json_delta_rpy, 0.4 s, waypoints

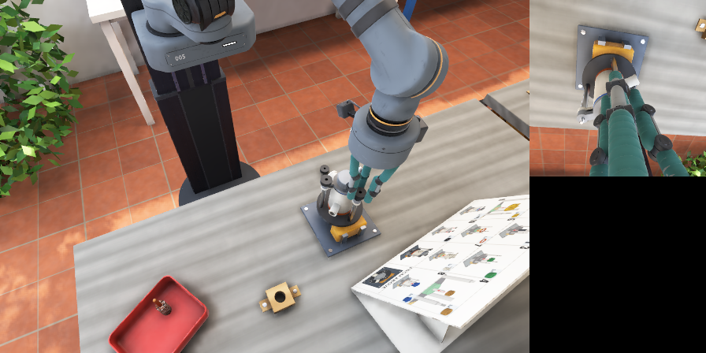R 636 212 1024, 0 -1 -100, 79 -61 1, 23. Base. Camera 894 -88 1581, -55 20 -81, 39 92 -4

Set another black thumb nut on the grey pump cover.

{"arm": {"position": {"x": 0.0, "y": 0.0, "z": -6.0}, "grip": 0.12}, "base": {"forward": 0.0, "left": -0.1, "turn_left": 0.0}}
